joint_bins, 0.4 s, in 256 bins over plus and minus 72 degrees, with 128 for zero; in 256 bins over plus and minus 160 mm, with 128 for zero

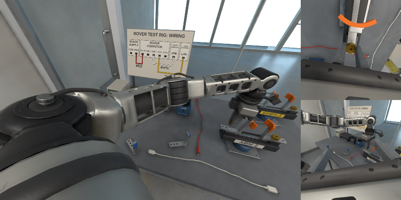R joints 17 54 -1 112 -47 66 -68, 400 -184 1150, 16 99 -7, 97 -14 20, 110. L joints 75 11 -65 51 65 -97 154, 583 111 944, 0 0 -100, -87 -49 0, 24. Torso joints 443. Base. Head 52 38. Camera 93 68 1329, 49 62 -62, 79 -62 0

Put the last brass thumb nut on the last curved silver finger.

128 128 128 128 128 128 128 255 128 128 128 128 128 128 128 1 128 128 128 128 128 128
